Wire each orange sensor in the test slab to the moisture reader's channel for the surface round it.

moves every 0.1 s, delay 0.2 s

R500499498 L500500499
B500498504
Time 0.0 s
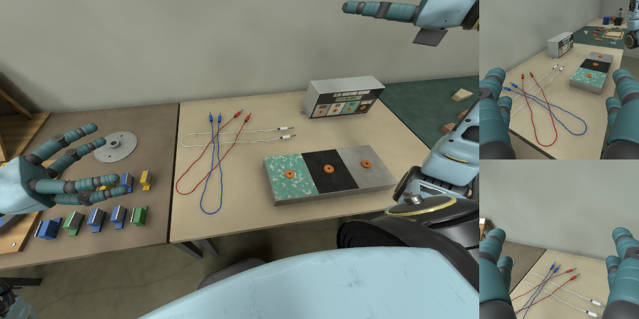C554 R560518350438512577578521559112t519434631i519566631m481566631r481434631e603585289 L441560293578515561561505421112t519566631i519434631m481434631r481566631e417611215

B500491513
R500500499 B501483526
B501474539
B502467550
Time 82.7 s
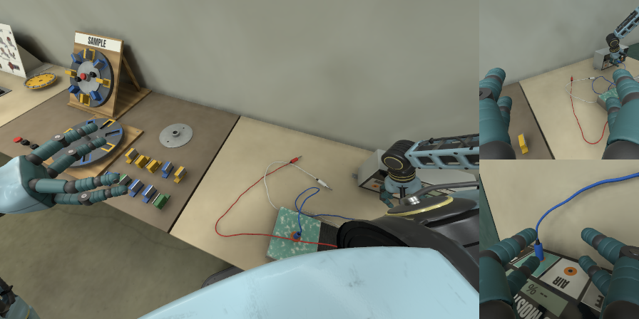C554 R636640307546584472425554538046t519469631i519532631m481531631r481469631e619533276 L441560293578516561561504421112t519566631i519434631m481434631r481566631e416611215

R432498514506511510500
R433498518506510510500
R434499523506510510500
R437499528507510510500
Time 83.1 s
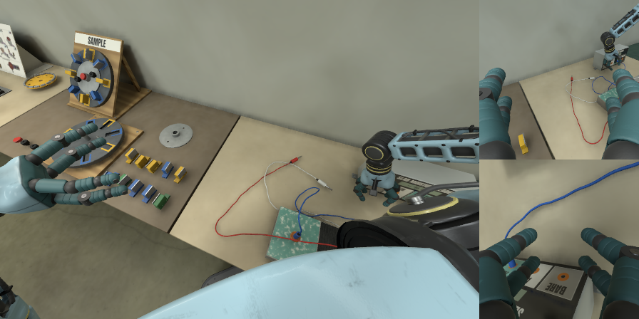C554 R613639312533590473425542551046t519469631i519531631m481531631r481469631e619536277 L441560293578516561561504421112t519566631i519434631m481434631r481566631e416611215

R440499534507511510500
R444499539507511510500
R447499544508510509500
R450499547508510509500
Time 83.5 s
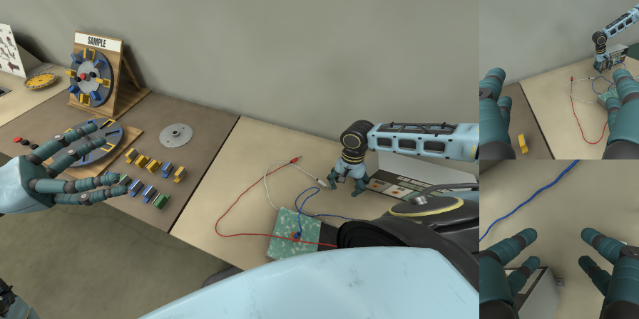C554 R592639323520595477428530562046t519469631i519531631m481531631r481469631e619547282 L441560293578516561561504421112t519566631i519434631m481434631r481566631e416611215

R453499549508510508500
R455499551509510508500e479538525
R456501552509510508500
R457504551510510508500
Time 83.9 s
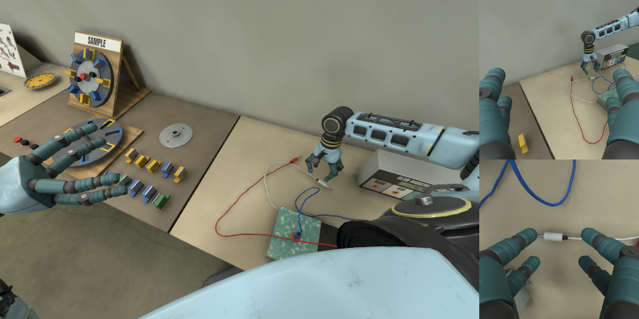C554 R575639340508598484434517573046t519469631i519531631m481531631r481469631e613562289 L441560293578516561561504421112t519566631i519434631m481434631r481566631e416611214

R461512545509509507500
R467518536508508506500
R478520522507506504500
R488518510505504502500
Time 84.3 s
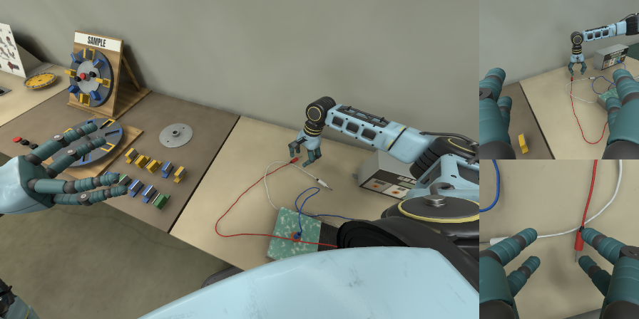C555 R562642356498600492441505581046t519469631i519531631m481531631r481469631e604572297 L441560293578516561561504421112t519566631i519434631m481434631r481566631e416611214

R496512502
hold
R500502499
R500501499501500500500
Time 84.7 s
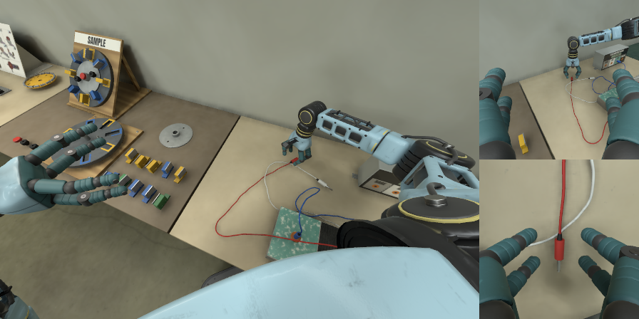C555 R558647359496600496444501583046t519469631i519531631m481531631r481469631e602575298 L441560293578516561561504421112t519566631i519434631m481434631r481566631e416611214

R500500499
hold
R501503500500501502500t500505500i500495500m500495500r500505500
R502509501498501504500
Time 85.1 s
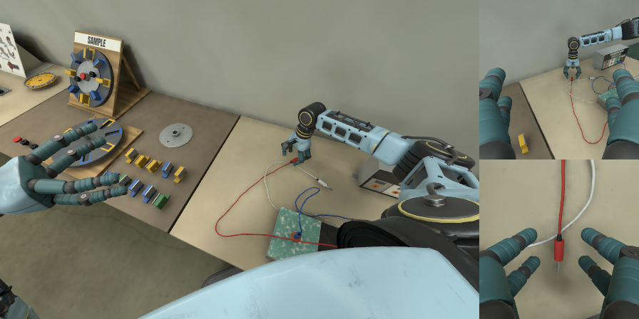C555 R558647359496600497444500583046t519469631i519531631m481531631r481469631e602575298 L441560293578516561561504421112t519566631i519434631m481434631r481566631e416611214

R502515501496502506500t500505500i500495500m500495500
R501517500496502507500t500505500i500495500m500495500r500505500
R500516499497502506500t500505500i500495500m500495500r500505500
R499513498498501504500t500505500i500495500m500495500r500505500
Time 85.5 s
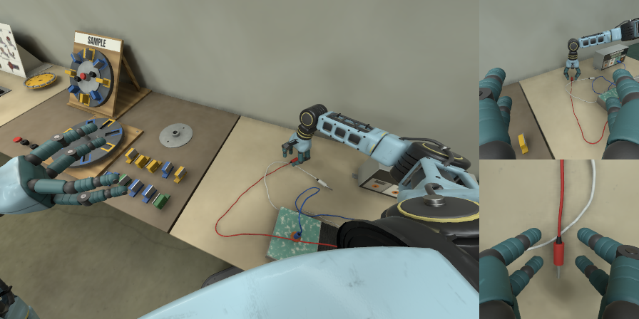C555 R559651360490599494446500584035t519475631i519526631m481526631r481473631e600577298 L441560293578516561561504421112t519566631i519434631m481434631r481566631e416611214

R498510497t500505500i500495500m500495500r500505500
R498507498t500505500i500495500m500495500r500505500
R499505498t500505500i500495500m500495500r500505500
Rt500505500i500495500m500495500r500504500
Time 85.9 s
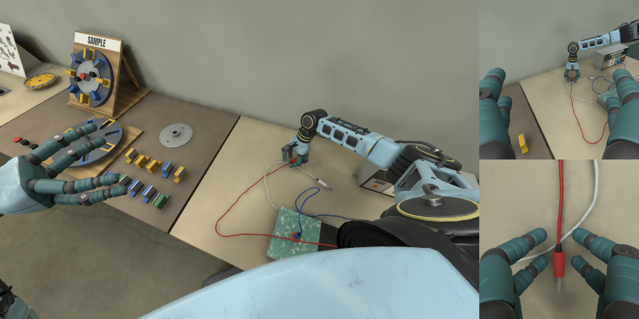C555 R558655359486599492446500584023t519481631i519521631m481521631r481479631e599579298 L441560293578516561561504421112t519566631i519434631m481434631r481566631e416611214

R500501499t500505500i500495500m500495500r500504500
R500501499t500505500i500495500m500495500r500504500
R499502499t500505500i500495500m500495500r500505500
Rt500505500i500495500m500495500
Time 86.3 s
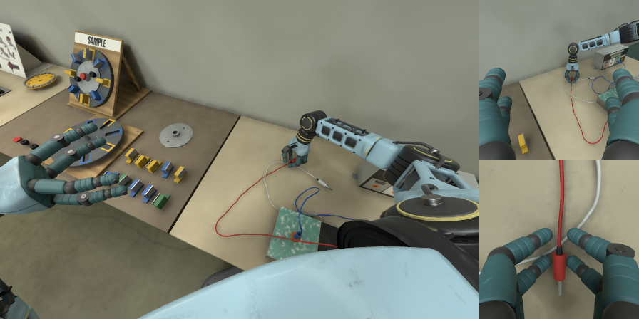C554 R558656359487599492446500584012t519487631i519515631m481515631r481482631e599579299 L441560293578515561561504421112t519566631i519434631m481434631r481566631e416611215

Rt500505500i500495500m500495500r500501500
Rt500505500i500495500m500500499
Rt500505500i500495500m500501500
Rt500505500i500495500r500501500
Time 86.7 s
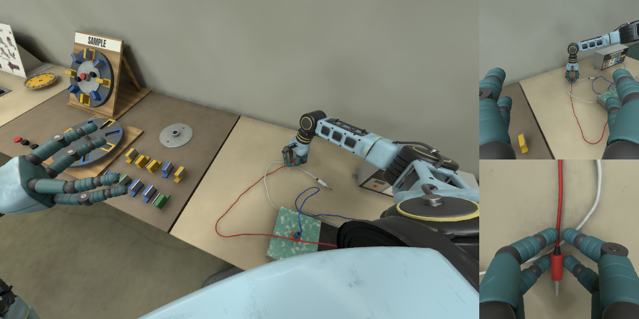C554 R558656359487599492446500584000t519493631i519509631m481512631r481482631e599579299 L441560293578515561561504421112t519566631i519434631m481434631r481566631e416611215

Rt500505500i500495500
Rt500505500i500494500
Rt500505499i500492499
Rt500506497i500491496m500493498r500506498
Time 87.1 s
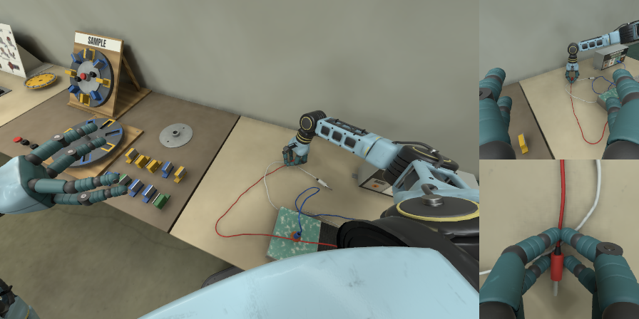C554 R558656359487599492446500584000t519496632i519508633m481513631r481482631e599579299 L441560293578515561561504421112t519566631i519434631m481434631r481566631e416611215

Rt500518490i500474485m500476489r500524490
Rt500529479i500459467m500461473r500540475
Rt500536470i500452451m500455459r500549461
Rt500535471i500453452r500548461
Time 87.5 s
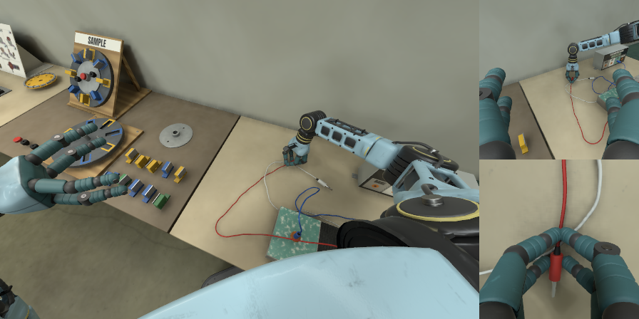C554 R558656359487599492446500584000t519497632i519507633m481509630r481483631e599579299 L441560293578515561561504421112t519566631i519434631m481434631r481566631e416611215

Rm500457460
Rt500533473
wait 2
R499496500
R499489500
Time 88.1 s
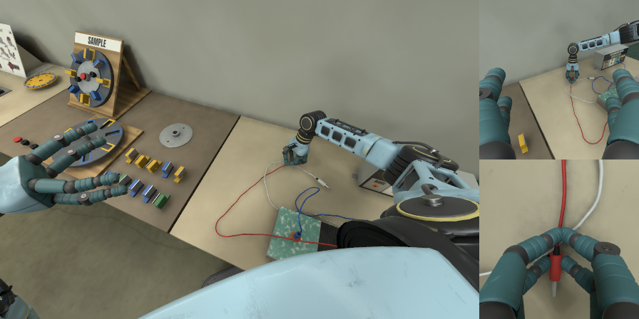C554 R558656359487599492447500584000t519498631i519507633m481508630r481484631e599579299 L441560293578515561561504421112t519566631i519434631m481434631r481566631e416611215

R500477500501498501500
R502465498501495500500
R508453497501491500500
R513444497500489500500
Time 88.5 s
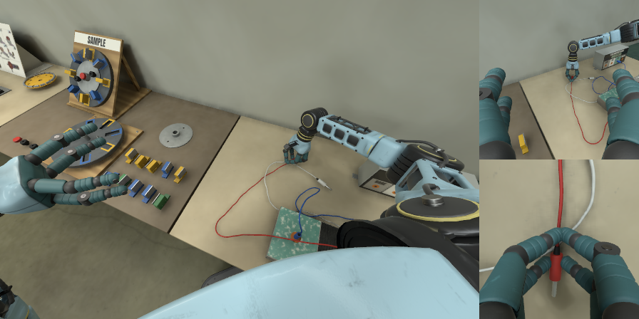C555 R558650359487599492445499583000t519498631i519507633m481508630r481484631e601576298 L441560293578516561561504421112t519566631i519434631m481434631r481566631e416611214

R518438497500488500500
R519437497500488500500t499533473
R519441497500488500500t499529478i500457461m500461468r500543470
R517448498500490500500t500524483i500463470m500467476r500536478
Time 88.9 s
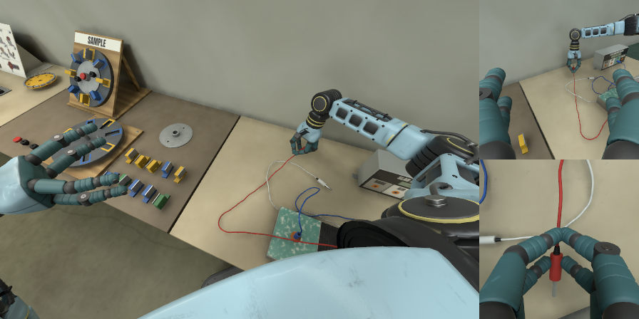C555 R563630358488599491434499575000t519498631i519507633m481508630r481484631e607568296 L441560293578515561561504421112t519566631i519434631m481434631r481566631e416611214

R512461498500492500500t500518488i500470479m500474484r500529485
R508473498500495500500t500512492i500479486m500482490r500521491
R504485498t500505496i500489493m500491496r500511496
Rt500501499i500495497m500497499r500505499
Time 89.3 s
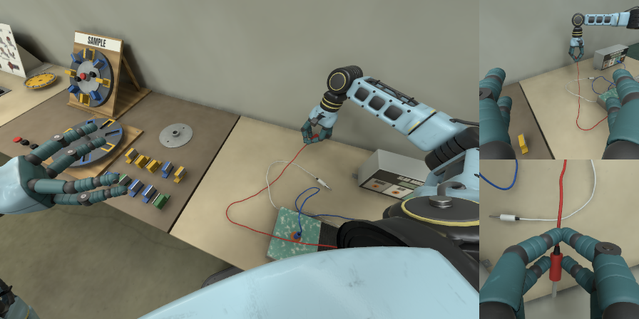C554 R568616358489599491427498568000t519498631i519507632m481509630r481484631e609562295 L441560293578515561561504421112t519566631i519434631m481434631r481566631e416611214

Rt500501499i500496498
hold
Rm500495498
Rt500502499r500506498
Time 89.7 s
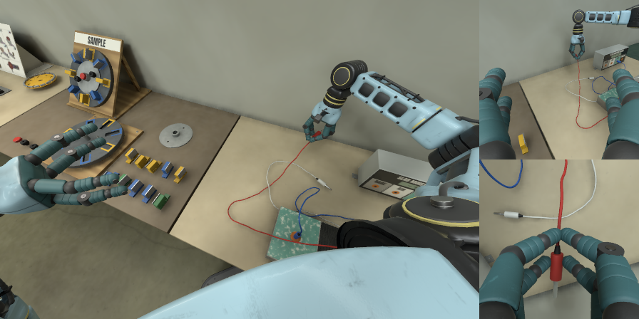C555 R569614358489599490426498568000t519496630i519508631m481511631r481483631e610562295 L441560293578516561561504421112t519566631i519434631m481434631r481566631e416611214

B498498496
B491491483
B481482466
B472475451
Rt500502499i500496498 B466470440
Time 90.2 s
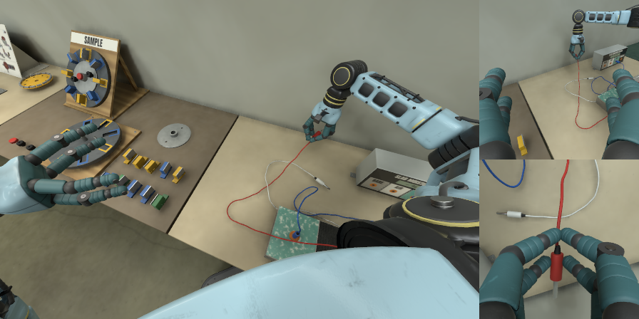C555 R570614357490599490426499568000t519496630i519508631m481511631r481483631e615562291 L442561292578515561561504421112t519566631i519434631m481434631r481566631e421611214

B463467435
B464467436
B467470442
B474476453
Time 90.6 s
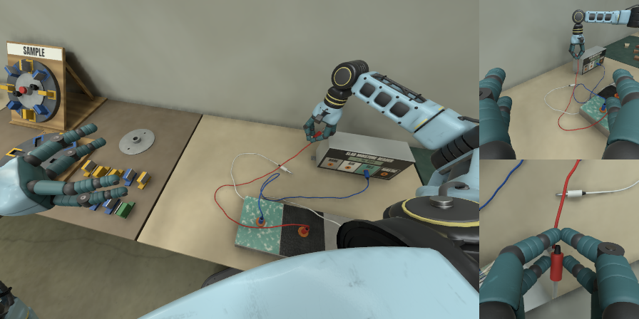C555 R569614358489599491426498568000t519496630i519508631m481511631r481483631e613562291 L441560292578516561561505421112t519566631i519434631m481434631r481566631e418611215

Rt500501499 B483484468
B493493486
hold
hold
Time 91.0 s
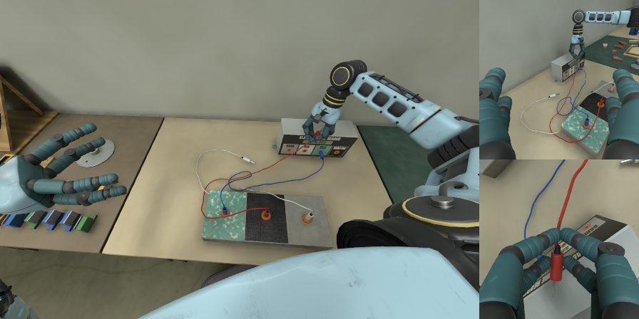C554 R568614358488599491426498568000t519495630i519508631m481511631r481483631e607562296 L440560293578516561561505421112t519566631i519434631m481434631r481566631e414611215

Rt500502499
hold
hold
hold
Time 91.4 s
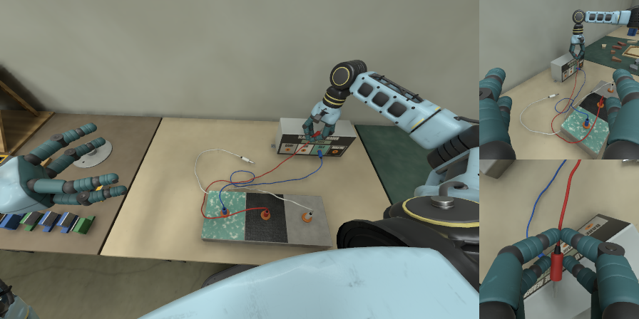C555 R569614358489599490426499568000t519495630i519508631m481511631r481483631e611562294 L441560293578515561561504421112t519566631i519434631m481434631r481566631e417611214

hold
hold
hold
hold
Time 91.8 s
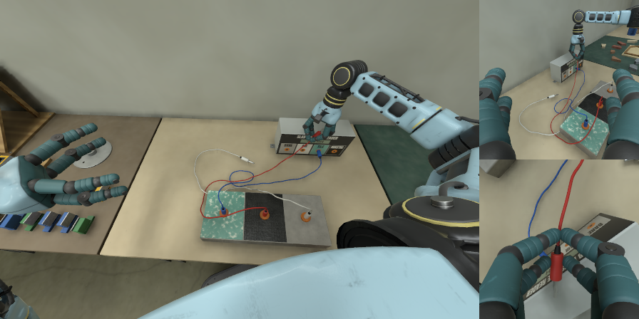C554 R569614358489599490426498568000t519495630i519508631m481511631r481483631e609562295 L441560293578516561561504421112t519566631i519434631m481434631r481566631e416611214

hold
R504497497
R510495495
R521491491
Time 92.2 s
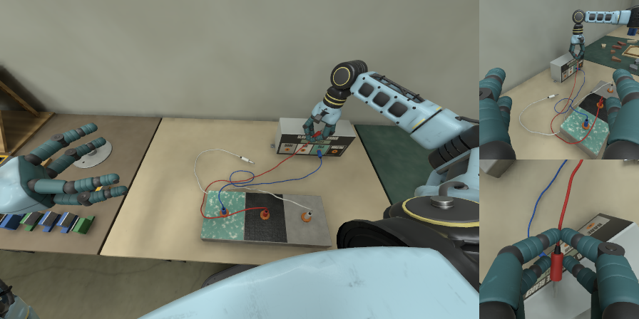C555 R569614358489599490426498568000t519495630i519508631m481511631r481483631e610562295 L441560293578516561561504421112t519566631i519434631m481434631r481566631e416611214

R533489487
R545489483
R552492480
R547497482500497500500
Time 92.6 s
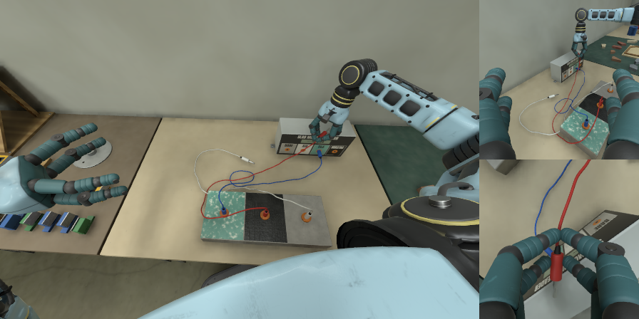C555 R577612355489599491426498568000t519495630i519508631m481511631r481483631e615555289 L441560293578515561561504421112t519566631i519434631m481434631r481566631e416611214

R537503486499493500500
R530512489499487500500
R527520490499482500500i500497498
R524527490499478500500
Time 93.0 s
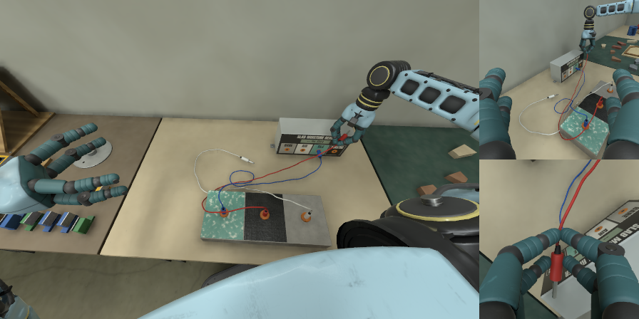C554 R592612350489599490423498564000t519495630i519508631m481511631r481483631e618546283 L441560293578515561561504421112t519566631i519434631m481434631r481566631e416611215

R521531491499477500500
R517534492498477500500
R514536494498477500500
R511537496499477499500
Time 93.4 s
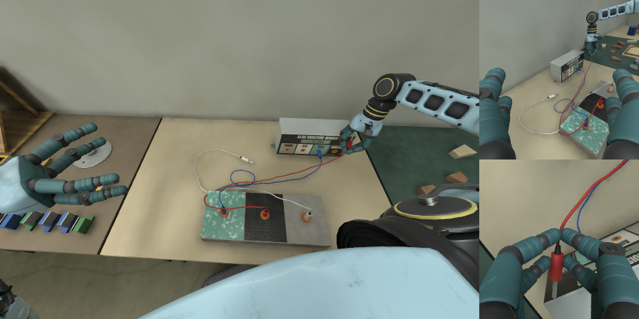C554 R600621347491599486410498543000t519495630i519508631m481511631r481483631e618547283 L441560293578516561561504421112t519566631i519434631m481434631r481566631e416611215

R510538498499477499500
R508538499499477499500
R506536500499478500500
R504532502499483500500
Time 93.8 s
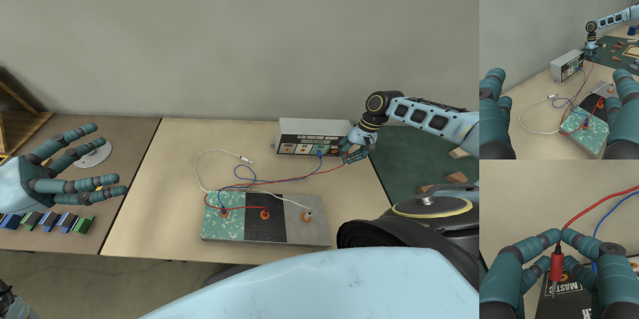C555 R604634346496598482401499517000t519495630i519508631m481511631r481483631e617554286 L441560293578516561561504421112t519566631i519434631m481434631r481566631e416611214

R502526503500489499500
R501521503
R500516502
R499510501
